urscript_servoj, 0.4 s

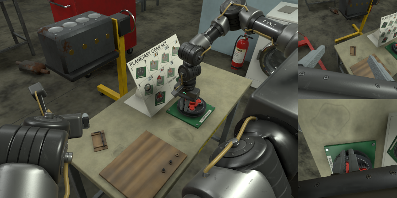R joints 95 21 -123 105 -59 -3 -110, 479 -178 93, 0 0 -100, 98 20 0, 8. L joints 51 87 -28 132 -55 -3 -77, 491 382 403, 72 -40 -56, -53 -84 -8, 110. Torso joints 821. Base. Camera 45 527 821, 53 -56 -64, -72 -69 1
servoj([1.6562, 0.3711, -2.1430, 1.8404, -1.0243, -0.0583, -1.9150]) # right
rq_move(236) # right
servoj([0.8893, 1.5120, -0.4843, 2.3075, -0.9664, -0.0488, -1.3447]) # left
rq_move(0) # left
set_torso([0.821])
set_base([0.000, 0.000, 0.0000])

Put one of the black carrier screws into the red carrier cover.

servoj([1.7115, 0.4860, -2.2180, 1.7085, -0.9818, 0.0498, -2.4154]) # right
rq_move(255) # right
servoj([0.8900, 1.5110, -0.4840, 2.3078, -0.9681, -0.0494, -1.3441]) # left
set_base([0.000, 0.000, -0.0002])
